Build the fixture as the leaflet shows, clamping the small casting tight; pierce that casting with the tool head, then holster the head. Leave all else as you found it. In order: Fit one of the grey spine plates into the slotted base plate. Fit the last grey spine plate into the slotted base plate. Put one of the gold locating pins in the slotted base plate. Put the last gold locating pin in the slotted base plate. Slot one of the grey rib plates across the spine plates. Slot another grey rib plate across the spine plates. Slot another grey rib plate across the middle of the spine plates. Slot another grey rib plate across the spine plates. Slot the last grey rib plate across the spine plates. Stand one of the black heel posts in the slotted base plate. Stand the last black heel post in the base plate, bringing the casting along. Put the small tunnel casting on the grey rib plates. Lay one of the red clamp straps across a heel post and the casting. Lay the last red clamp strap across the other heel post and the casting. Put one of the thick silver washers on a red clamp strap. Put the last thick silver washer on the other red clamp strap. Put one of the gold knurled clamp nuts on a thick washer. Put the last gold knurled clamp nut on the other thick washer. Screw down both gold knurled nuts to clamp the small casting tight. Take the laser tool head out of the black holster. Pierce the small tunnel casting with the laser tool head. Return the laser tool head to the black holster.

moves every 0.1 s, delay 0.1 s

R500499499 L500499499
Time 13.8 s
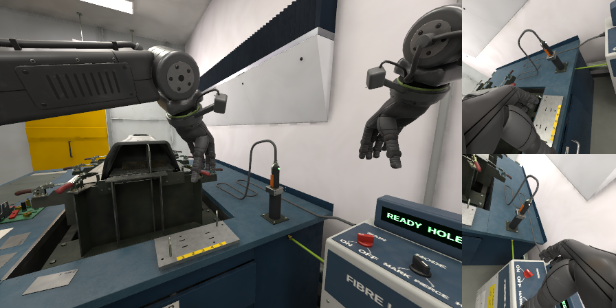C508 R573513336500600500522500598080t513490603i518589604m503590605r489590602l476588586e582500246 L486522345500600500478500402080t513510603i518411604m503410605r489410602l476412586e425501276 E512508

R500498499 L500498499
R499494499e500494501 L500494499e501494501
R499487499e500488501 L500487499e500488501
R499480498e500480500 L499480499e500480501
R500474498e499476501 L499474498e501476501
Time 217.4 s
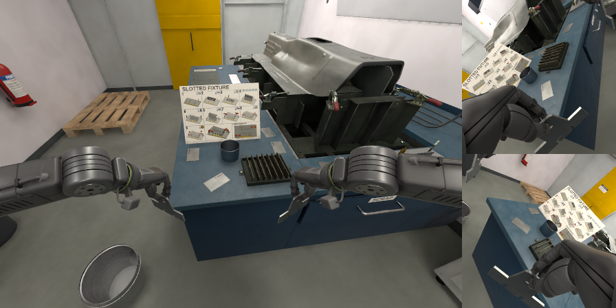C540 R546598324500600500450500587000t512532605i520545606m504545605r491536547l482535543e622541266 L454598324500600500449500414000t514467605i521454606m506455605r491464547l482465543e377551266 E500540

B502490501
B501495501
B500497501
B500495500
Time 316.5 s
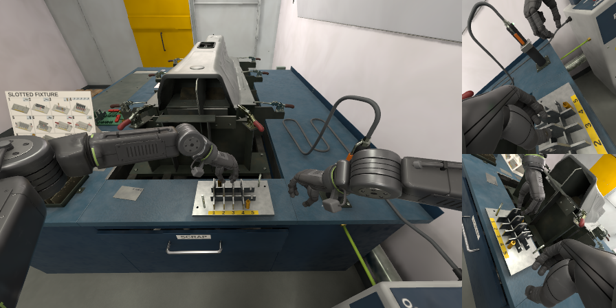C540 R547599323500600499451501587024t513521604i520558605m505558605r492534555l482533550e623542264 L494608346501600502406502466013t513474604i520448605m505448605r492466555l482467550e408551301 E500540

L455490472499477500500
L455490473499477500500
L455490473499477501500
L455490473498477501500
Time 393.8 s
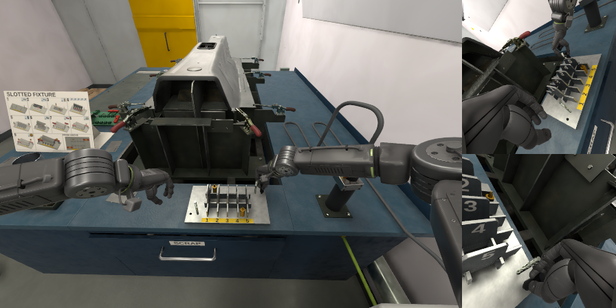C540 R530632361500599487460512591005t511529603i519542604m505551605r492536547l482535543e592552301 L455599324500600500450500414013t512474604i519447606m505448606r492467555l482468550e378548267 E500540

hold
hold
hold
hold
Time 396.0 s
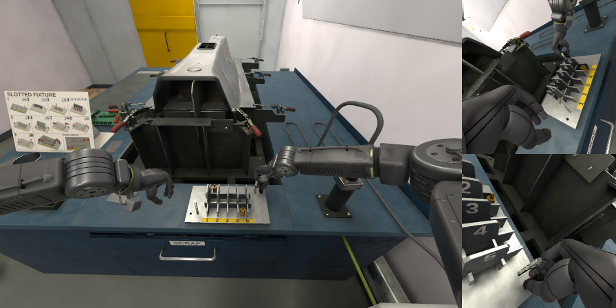C540 R530631360499599487460512591005t514529604i520544604m505550604r492536547l482535543e592553301 L455599324500600500450500414013t512474604i519447606m505448606r492467555l482468550e378548267 E500540

R501499499
hold
hold
R502496498500499499500t498515494i499498499
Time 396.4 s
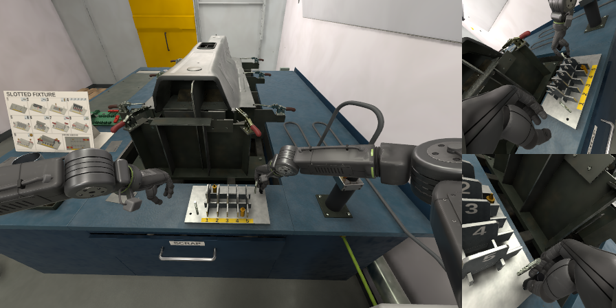C540 R530631360499599487460512591005t514529604i520544604m505550604r492536547l482535543e592552301 L455599324500600500450500414013t512474604i519447606m505448606r492467555l482468550e378548266 E500540

R503494497
R502494497
R501496498499500500500
hold
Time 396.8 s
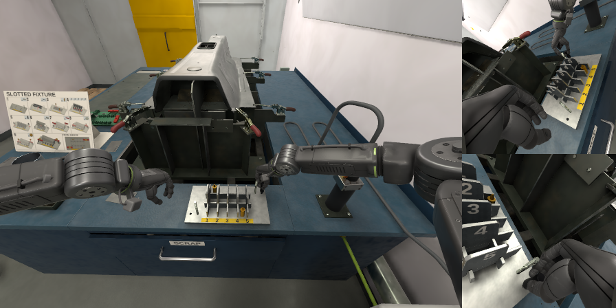C540 R530630360500599487459512590005t513529604i520544604m505550604r492536547l482535543e593552301 L455599324500600500450500414013t512474604i519447606m505448606r492467555l482468550e377548266 E500540

hold
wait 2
R501499499
R502500499
R502501500499500501500
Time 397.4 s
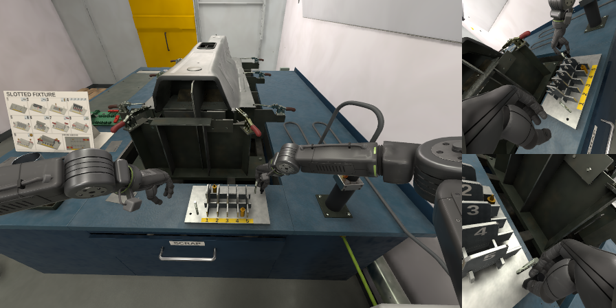C540 R531630360500599486459513590005t513529604i520544604m505550604r492536547l482535543e593551301 L455599324500600500450500414013t512474604i519447606m505448606r492467555l482468550e377548266 E500540

R502502500
R501503500t497515495m500487494
R500504499
R500505499
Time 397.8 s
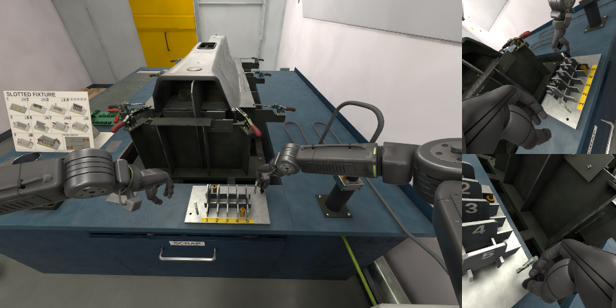C540 R531631360499599485459513590006t512528604i520543604m507550604r492536547l482535543e592552301 L455599324500600500450500414013t512474604i519447606m505448606r492467555l482468550e377548266 E500540

R501505499
R501505499t501517494i499500500
R500499499
hold
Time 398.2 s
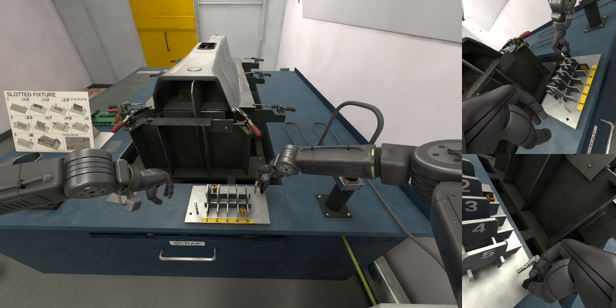C540 R531632360499599485459513590006t511528604i519543604m508550604r492536547l482535543e592553301 L455599324500600500450500414013t512474604i519447606m505448606r492467555l482468550e378548267 E500540

R501499499
hold
hold
Rt503517494
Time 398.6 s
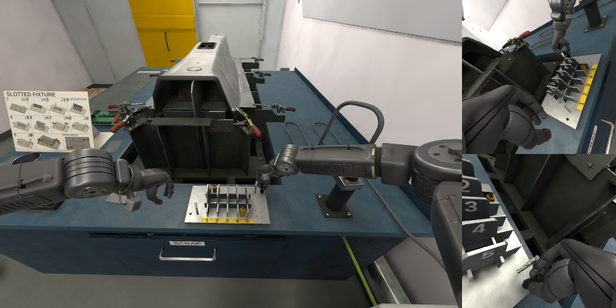C540 R531631360499599485459513590007t511528604i519544604m508550604r492536547l482535543e592553301 L455599324500600500450500414013t512474604i519447606m505448606r492467555l482468550e378548266 E500540

hold
R500496498499501500500
R500493498m497486493
hold
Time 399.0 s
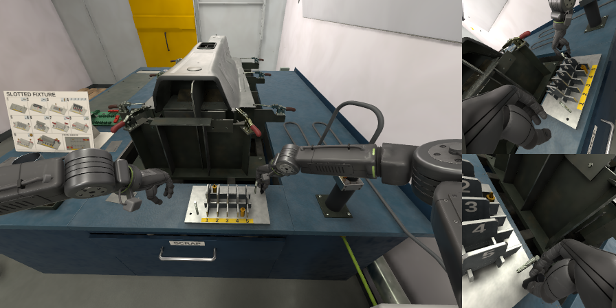C540 R531631360499599484460514590007t512528604i519545604m508550604r492536547l482535543e592552301 L455599324500600500450500414013t512474604i519447606m505448606r492467555l482468550e377548266 E500540

hold
hold
R500499499
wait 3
R500499499499500499500t503517493m496486493
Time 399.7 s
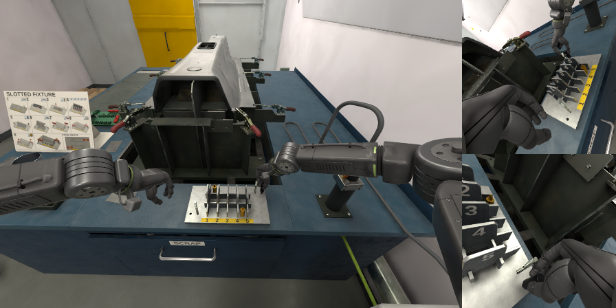C540 R531630360499599484460514590007t512527604i519545605m508550604r492536547l482535543e593552301 L455599324500600500450500414013t512474604i519447606m505448606r492467555l482468550e377548266 E500540

R499500499498500499500
R499500500498500499500
R499500500498499499500t501516494i500496499m500488494
R500500500498499499500
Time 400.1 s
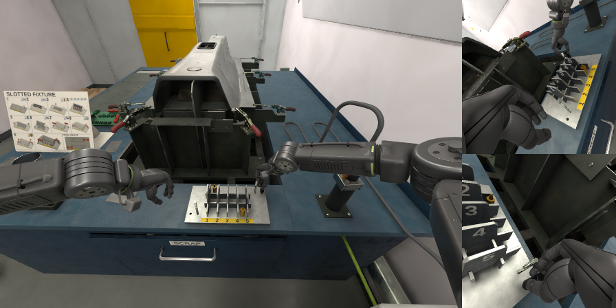C540 R530630360501598482460517590006t516529603i520546605m504549604r492536547l482535543e591552301 L455599324500600500450500414013t512474604i519447606m505448606r492467555l482468550e378548266 E500540

R500501499t497515495i499495498
R500503499
R500505499
R500505499i499497499
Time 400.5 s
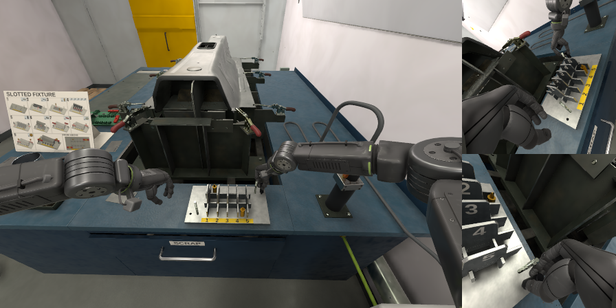C540 R530631360501598480459519589006t515528604i520545605m506549604r492536547l482535543e591553302 L455599324500600500450500414013t512474604i519447606m505448606r492467555l482468550e377548266 E500540

R500505499
R500507499
R501499499t497517494
hold
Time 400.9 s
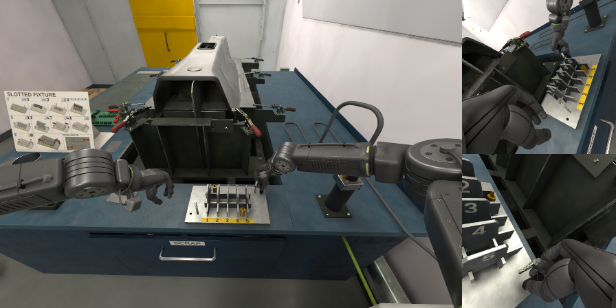C540 R530632361501598481459518589006t515528604i520545605m506549604r492536547l482535543e590553302 L455599324500600500450500414013t512474604i519447606m505448606r492467555l482468550e378548267 E500540

hold
hold
hold
hold
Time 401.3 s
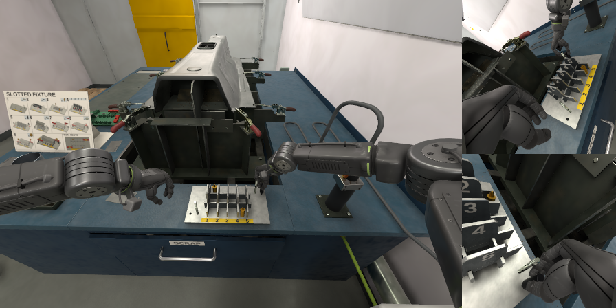C540 R530631360501598480459518589006t514528604i520545605m506549604r492536547l482535543e591553302 L455599324500600500450500414013t512474604i519447606m505448606r492467555l482468550e378548266 E500540

R501496499
R501493500
R501493500
Rt497517493i500498499
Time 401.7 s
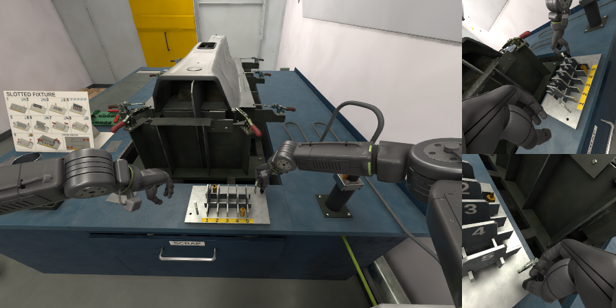C540 R530630360501598480459518589007t514528604i519545605m506549604r492536547l482535543e591553301 L455599324500600500450500414013t512474604i519447606m505448606r492467555l482468550e377548266 E500540

hold
hold
hold
R501499500
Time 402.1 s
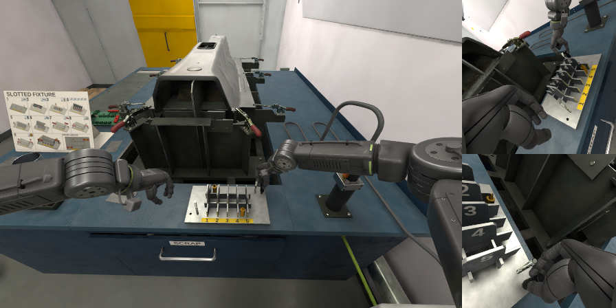C540 R531630360501598480459518589006t513528604i520544604m506550604r492536547l482535543e591552301 L455599324500600500450500414013t512474604i519447606m505448606r492467555l482468550e377548266 E500540

R501500501500500501500
R501500502499501502500
R501501502
R501502501
